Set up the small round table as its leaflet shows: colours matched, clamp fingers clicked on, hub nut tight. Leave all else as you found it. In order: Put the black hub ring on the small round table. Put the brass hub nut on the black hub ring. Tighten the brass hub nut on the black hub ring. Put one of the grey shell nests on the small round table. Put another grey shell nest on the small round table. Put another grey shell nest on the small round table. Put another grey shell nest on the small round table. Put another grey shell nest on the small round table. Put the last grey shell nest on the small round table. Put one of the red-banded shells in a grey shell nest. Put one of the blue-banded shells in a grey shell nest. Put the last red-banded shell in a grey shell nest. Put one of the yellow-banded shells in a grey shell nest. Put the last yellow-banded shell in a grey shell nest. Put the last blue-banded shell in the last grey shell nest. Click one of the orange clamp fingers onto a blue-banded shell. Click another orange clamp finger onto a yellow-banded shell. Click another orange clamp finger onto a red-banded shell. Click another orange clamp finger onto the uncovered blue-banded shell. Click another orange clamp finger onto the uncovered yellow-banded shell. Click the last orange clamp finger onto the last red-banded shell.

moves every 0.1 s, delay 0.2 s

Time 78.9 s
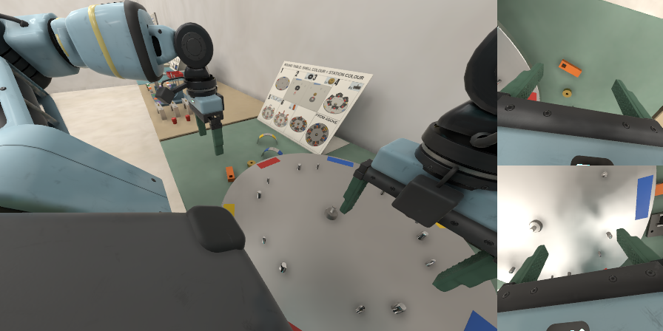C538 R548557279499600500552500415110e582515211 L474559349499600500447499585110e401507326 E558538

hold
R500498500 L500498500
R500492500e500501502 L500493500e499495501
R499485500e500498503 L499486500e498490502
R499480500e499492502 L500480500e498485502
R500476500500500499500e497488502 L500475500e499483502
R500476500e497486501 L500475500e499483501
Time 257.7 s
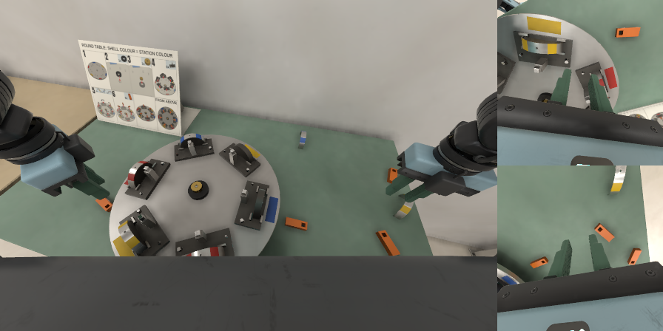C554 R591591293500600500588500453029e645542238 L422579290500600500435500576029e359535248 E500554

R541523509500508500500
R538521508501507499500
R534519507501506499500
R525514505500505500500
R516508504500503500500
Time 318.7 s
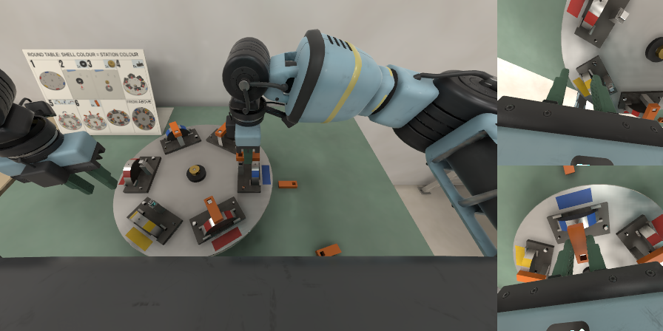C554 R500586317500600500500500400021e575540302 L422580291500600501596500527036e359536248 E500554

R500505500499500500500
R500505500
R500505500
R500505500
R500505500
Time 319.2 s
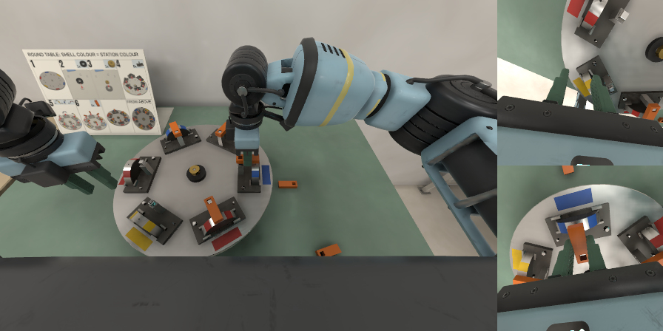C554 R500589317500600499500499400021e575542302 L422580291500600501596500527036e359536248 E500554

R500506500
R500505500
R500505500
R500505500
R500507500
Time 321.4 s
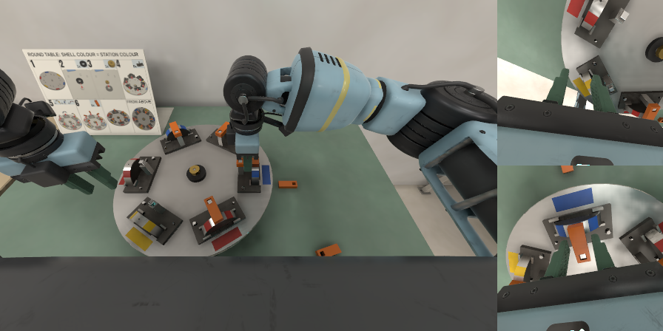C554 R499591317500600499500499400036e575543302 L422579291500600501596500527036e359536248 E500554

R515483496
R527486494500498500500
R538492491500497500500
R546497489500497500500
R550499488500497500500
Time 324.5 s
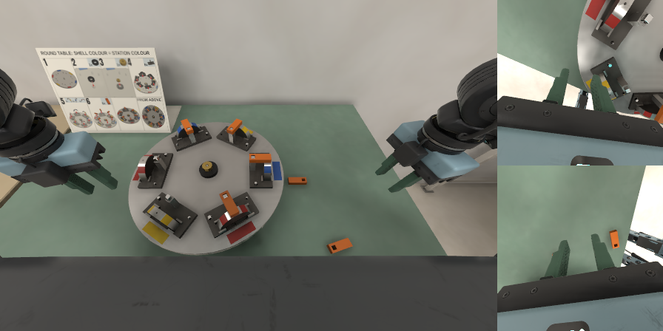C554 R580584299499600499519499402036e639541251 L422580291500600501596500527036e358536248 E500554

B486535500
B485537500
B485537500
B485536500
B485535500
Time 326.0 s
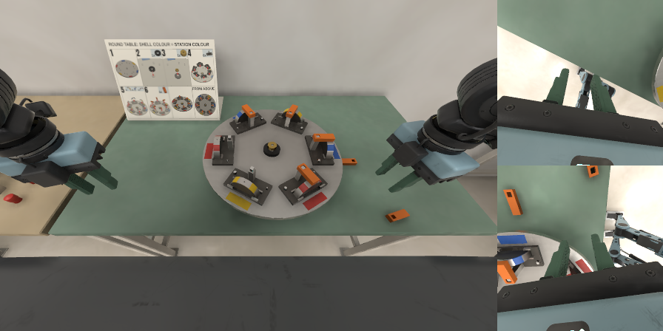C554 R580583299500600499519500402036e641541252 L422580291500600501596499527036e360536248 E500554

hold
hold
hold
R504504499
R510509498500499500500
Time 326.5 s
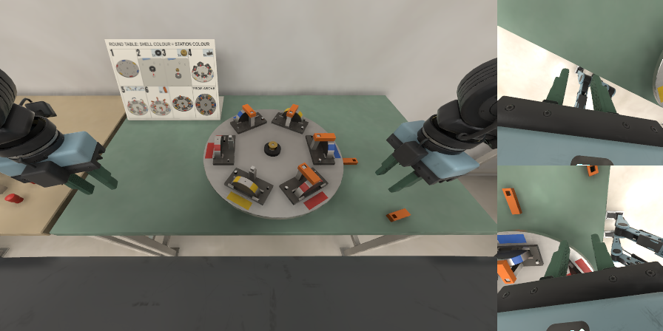C554 R580583299500600499519500402036e641541252 L422580291500600501596500527036e359536248 E500554

R517515495500498500500
R523521493500498500500
R530526492500498500500
R533529492500497500500
R534531492501497500500
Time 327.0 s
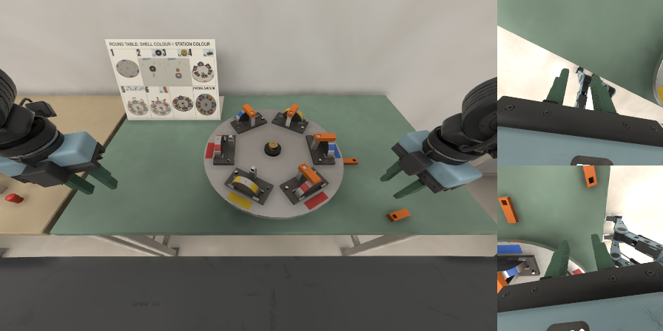C554 R589591296500600499522499402036e644543241 L422580291500600501596500527036e359536248 E500554

R534531492501497500500
R531527492500498500500
R527523493500498499500
R520517495
R512511496500499500500
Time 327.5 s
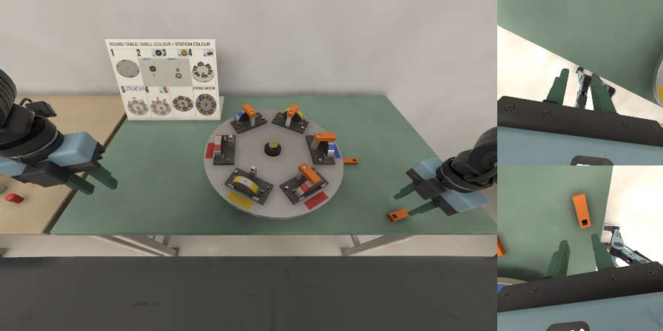C554 R607607292499600500526500404036e647542226 L422580291500600501596500527036e359536248 E500554

R506505498
hold
hold
R500503501
R500507502
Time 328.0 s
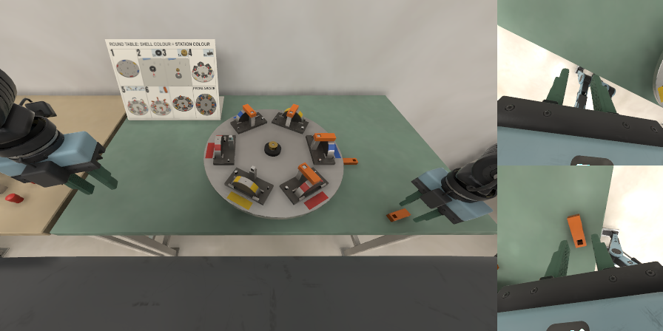C554 R611611291500600500528500404036e647542224 L422580291500600501596500527036e359536248 E500554

R500512502
R500516502
R501518502
R501518502
R500514501
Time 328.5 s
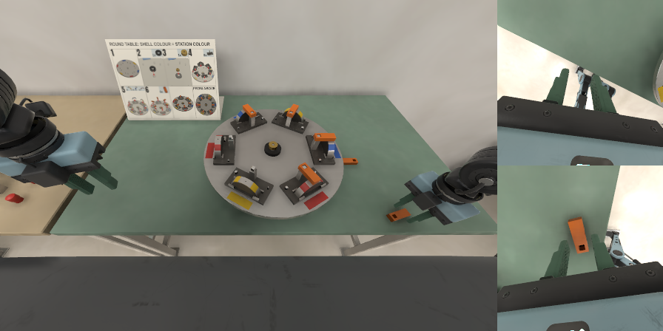C554 R612618292500600500528500404036e647543226 L422580291500600501596500527036e359536248 E500554

R500508500
R500504500
hold
hold
hold
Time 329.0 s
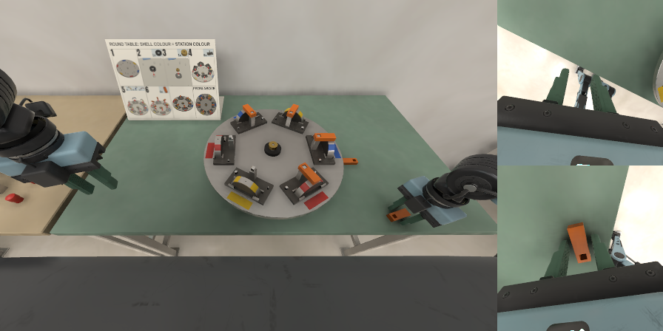C554 R612623292500600500528500404036e647544227 L422580291500600501596500527036e359536248 E500554

R500499500500500500464
hold
hold
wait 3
R500498500
R499493500
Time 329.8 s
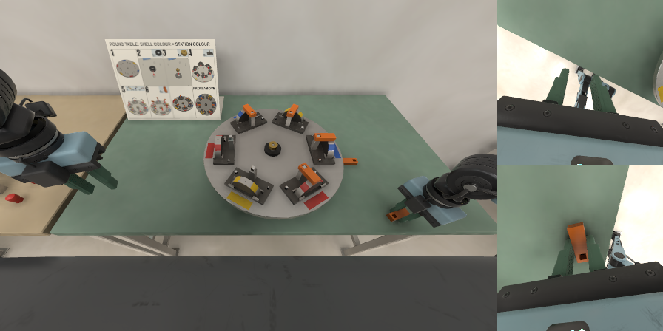C554 R612623292500600500528500404021e647544227 L422580291500600501596500527036e359536248 E500554

R493485501500504500500
R485479502500510500500
R474475504500515500500
R465473505500521500500
R459472506500525500500
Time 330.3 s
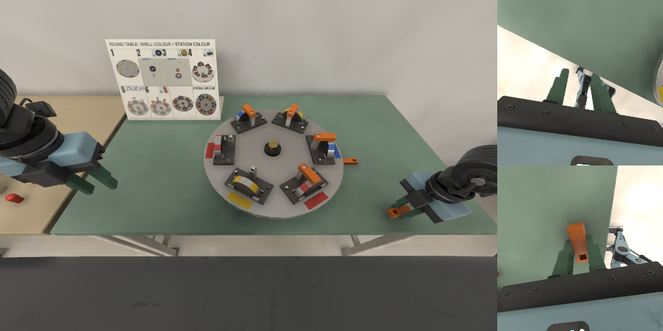C554 R605614293500600500514500401021e646544229 L422580291500600501596500527036e359536248 E500554

R456472507500527500500e494501533
R455473507500528500500
R455473507500528500500
R455473506500527500500
R455473506500527500500
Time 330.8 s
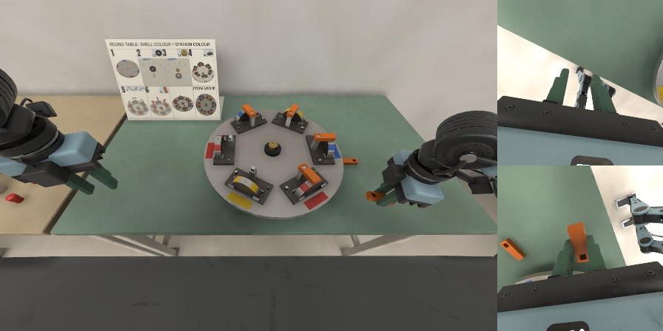C554 R582599297500600500465500406021e642545248 L422580291500600501596500527036e359536248 E500554

R455474507500528500500e477492545
R455475507500529501500
R453480507500529501500
R452486507500530500500
R450492507500531500500
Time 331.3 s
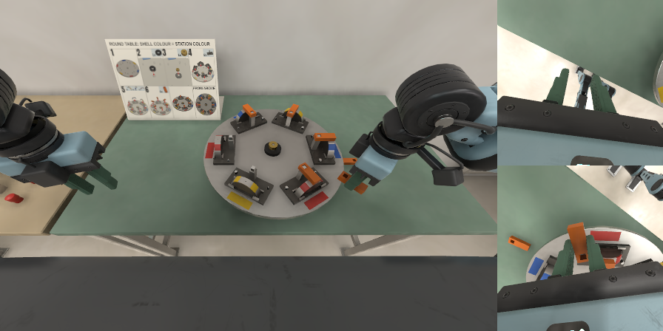C554 R557585300500600500422500437021e628542272 L422579291500600501596500527036e359536248 E500554

R448497507501532500500e458493537
R448500508501533500500e456493533
R448501508500533501500e454495529
R448501508500532501500
R448501507501532500500
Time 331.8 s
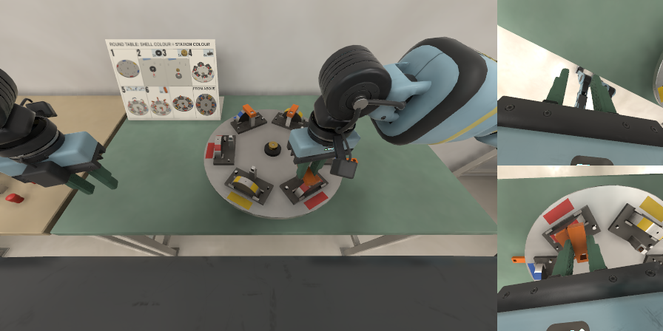C554 R528583304501600500400500492021e604539292 L422580291500600501596500527036e359536248 E500554

R451501507501531500500
R456504506501528501500
R466505505501522501500
R477506503501514501500
R488504502500507500500
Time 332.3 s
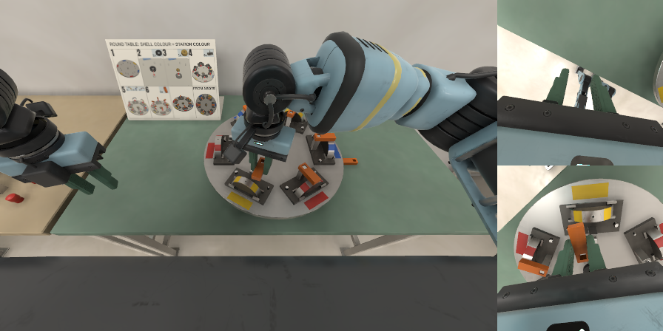C554 R504585307501600500410501544021e580538301 L422580291500600501596500527036e360536248 E500554

R496502501500503500500
hold
hold
hold
R501502500
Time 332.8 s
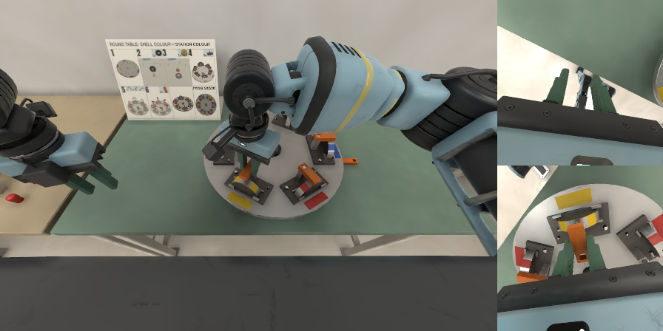C554 R500586308500600500413500550021e577538302 L422580291500600501596500527036e359536248 E500554

R501504501500499501500
R501506501
R501506501
R500505500
R500505500
R500506500
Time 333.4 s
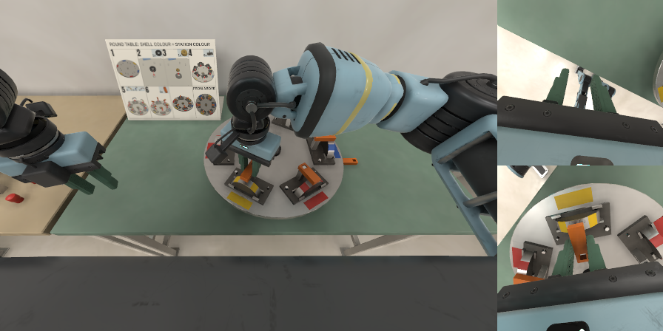C554 R501588308499600500413499549021e578540302 L422580291500600501596500527036e359536248 E500554

R500506500
R500505500
R500505500
R500506500
R500506500
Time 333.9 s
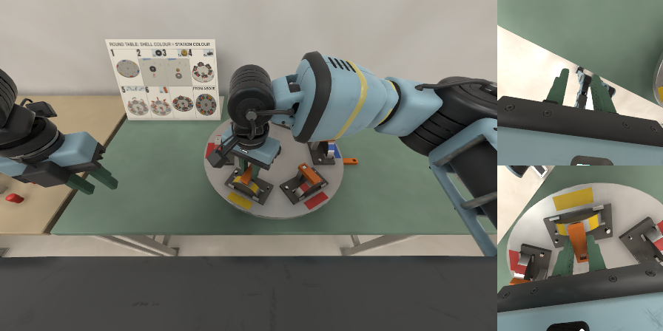C554 R501591308499600500413499549021e578542302 L422580291500600501596500527036e359536248 E500554

R500508500
R500510500
R500508500
R501505500
R501503500
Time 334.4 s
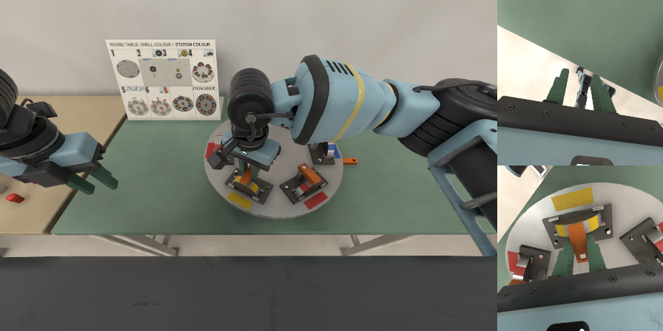C554 R501592309499600501413499550021e578542302 L422580292500600501596500527036e359536249 E500554

R500500500
R500499500
hold
hold
R500499500501500500515
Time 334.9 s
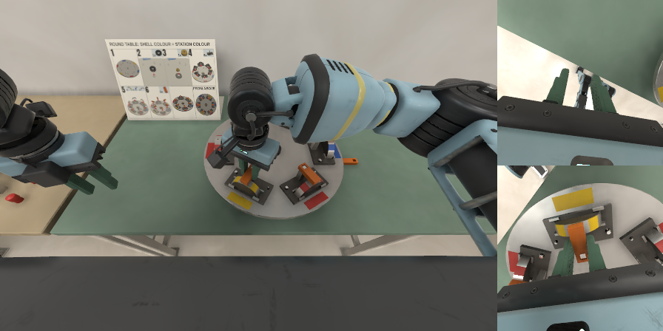C554 R501592308499600500413500549021e578542302 L422580291500600501596500527036e359536248 E500554

hold
hold
hold
R501499500
R501495500
R502489501
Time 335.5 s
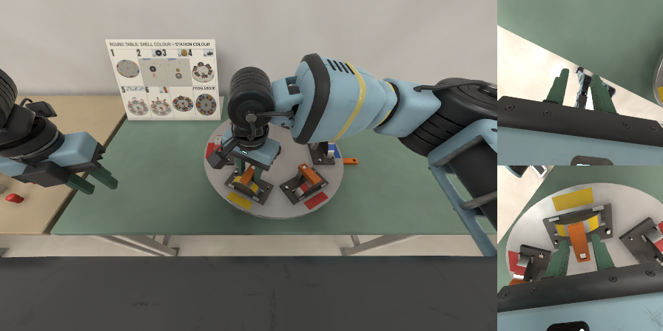C554 R501591308499600501413499549036e578542302 L422580291500600501596500527036e359536248 E500554

R508484503500502500500
R517483506500506500500
R530488511500510500500
R541493515499513500500e536495490
R547498517499516500500e539497487
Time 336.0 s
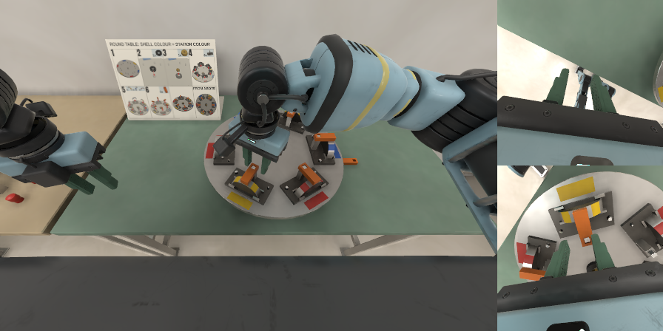C554 R509584311499600501418499557036e585538300 L422580291500600501596500527036e360536248 E500554

R550500518500517500500
R551500518500517500500
R551500518500516500500
R550500519500517500500
R550500519500517499500
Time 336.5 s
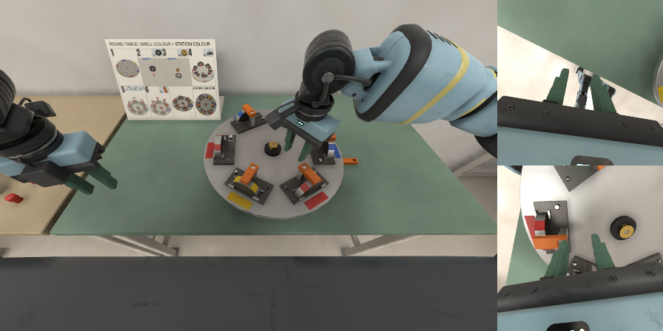C554 R536583321499600501439499579036e607538291 L422579291500600501596500527036e359536248 E500554

R551501519499517499500
R551501518499517500500
R550502518500516500500e521499481
R548506518501515499500e518499483
R544515516500514499500
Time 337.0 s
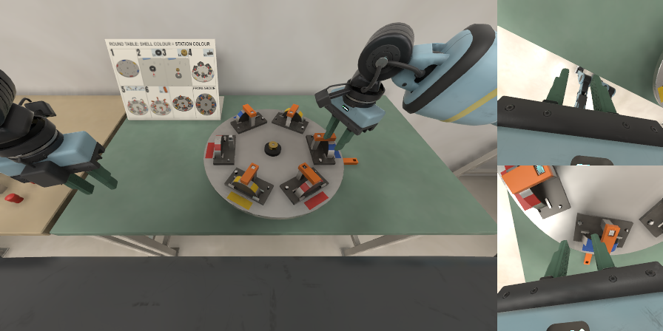C554 R563584331499600500467500594036e621539280 L422580291500600501596500527036e359536248 E500554

R539525514500513500500
R534533513501512500500
R530541511500510499500
R527541510500509499500
R523537508500508500500
